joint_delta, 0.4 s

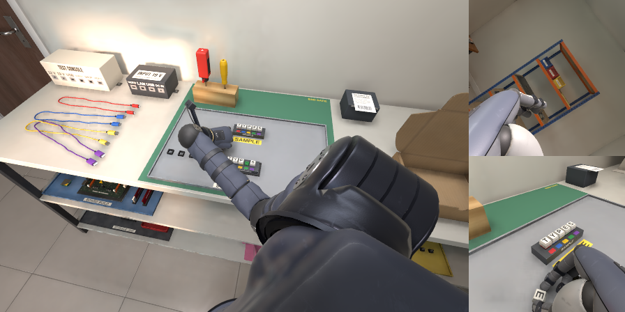R joints 15 11 8 88 -39 -93 122, 509 -495 869, 45 -33 -83, -59 -81 0, 6, tips 16 30 125, 16 59 126, 7 43 74, -10 40 66, -21 39 60. L joints 45 22 -9 129 -15 -83 116, 580 298 1396, 96 -24 13, -24 -97 -3, 96, tips 15 12 123, 21 -106 124, 4 -106 125, -13 -107 122, -28 -104 102. Torso joints 773. Base. Head -52 50. Camera 97 -59 1480, 39 -50 -77, -79 -61 0

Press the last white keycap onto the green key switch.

R502502502513499488488494t500508497i501493498m500500498r500500498l500500498 L500500501500501500500500 B500500500
